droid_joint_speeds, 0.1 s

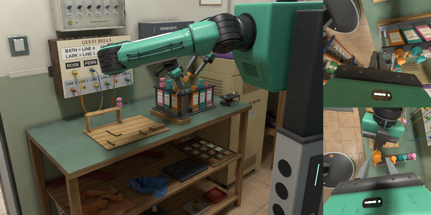R joints 68 10 -74 111 -117 75 -19, 457 169 305, 11 56 -82, 89 30 33, 49. L joints 57 68 -71 125 -96 63 142, 467 233 219, 11 -43 -89, 99 1 12, 5. Torso joints 751. Base. Camera -809 821 594, 88 -33 -32, -36 -93 -2

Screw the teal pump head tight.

[-0.01, 0.00, 0.00, 0.00, -0.01, -0.01, 0.01, 0.55, 0.00, 0.00, 0.00, 0.01, 0.00, 0.00, 0.01, 1.00, 0.000, 0.000, 0.000, 0.00]
